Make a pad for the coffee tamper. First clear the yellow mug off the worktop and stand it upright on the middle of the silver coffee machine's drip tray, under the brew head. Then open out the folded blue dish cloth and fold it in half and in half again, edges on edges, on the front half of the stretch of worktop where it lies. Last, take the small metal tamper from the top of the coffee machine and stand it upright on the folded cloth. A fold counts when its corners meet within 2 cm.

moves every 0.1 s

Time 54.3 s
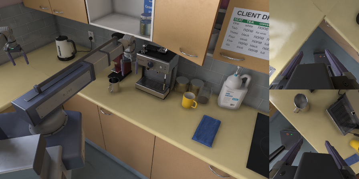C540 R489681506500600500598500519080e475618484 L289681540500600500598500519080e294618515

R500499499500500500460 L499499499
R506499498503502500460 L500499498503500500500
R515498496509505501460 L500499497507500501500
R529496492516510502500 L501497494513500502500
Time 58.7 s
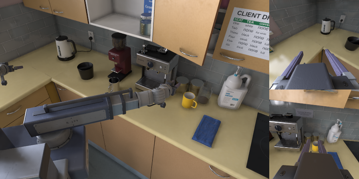C540 R557663457553532578583500444026e499641401 L294673514483548586598500519080e309641436

R499526500e500524500 L499527501e500524501
R499526500e500524500 L499527501e500524501
R499526500e500525500 L499527500e500525500
R499526500e500524500 L500527500e500524500
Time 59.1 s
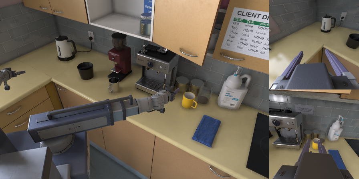C540 R556673457553532578583500444026e499651401 L294683515483549586598500519080e309651436

R499526500e500525500 L499527500e500525500
R499527501e501525500 L499528500e500525501
R499525501e500525500 L499526500e500525500
R499525501e500524500 L500526500e500524500
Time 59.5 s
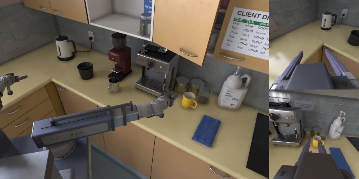C540 R556683457553532578583500444026e499661401 L294693514483548586598500519080e309661436

R499526500e501525500 L500527500e500525501
R499527500e501525500 L499528500e500525501
R499526500e501525500 L499527501e500525501
R499525500e500525500 L499526501e500525500
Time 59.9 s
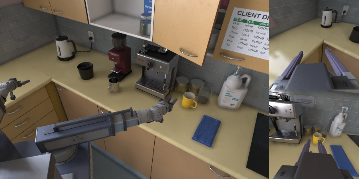C540 R556692457553532578583500444026e499671401 L294702514483549586598500519080e309671436

R500525500e501524500 L499526500e500524500
R500526500e501525500 L499527500e500525500
R499527500e501525500 L499528500e500525500
R499526500e500525500 L499527500e500525500
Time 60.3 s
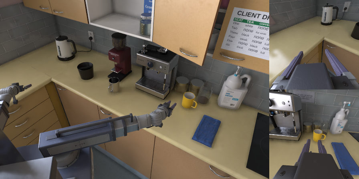C540 R556703457553532578583500444026e499681401 L294713515483549586598500519080e309681436

R499526500e500525500 L499527500e500525500
R499526500e501525500 L499527500e500525500
R499525500e500525500 L500526500e500525500
R499522501e500524500 L500523500e500524499
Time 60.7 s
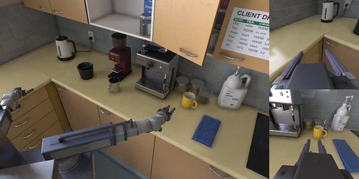C540 R556713457553532578583500444026e499691401 L294723514483548586598500519080e309691436

R500518500e500523499 L499519500e500523498
R499514500e500517499 L499514500e500517499
R499508500e500510500 L499509500e500510500
Re500504500 Le500504500
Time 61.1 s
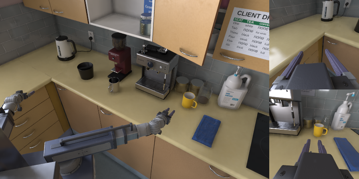C540 R556718457553531579583500444026e499698401 L294728514483547587598500519080e309698436

hold
hold
R506499510
R514499521
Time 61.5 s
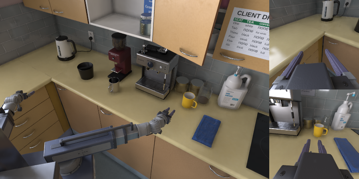C540 R558718459553531579583500444026e499698401 L294728514483547587598500519080e309698436

R524499535
R530499544
R533499550
R532499549
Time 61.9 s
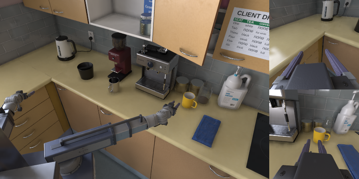C540 R568718474553531579583500444026e511698415 L294728514483547587598500519080e309698436

R527499540
R520498529
R510498516
R503498506
